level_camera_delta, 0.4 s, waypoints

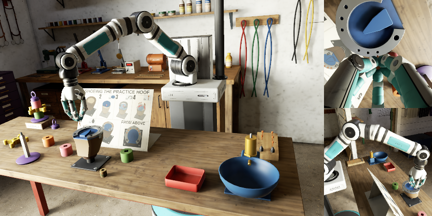R -411 390 1079, 0 100 0, -95 0 30, 4, tips 0 -10 147, 9 -3 147, 6 8 147, -6 8 147, -10 -3 146. Base. Camera 596, -3 33 94, 100 9 0

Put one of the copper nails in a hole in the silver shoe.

R502510500500501500496t500507496i488505492m493491494r507490493l512504492 B500500500
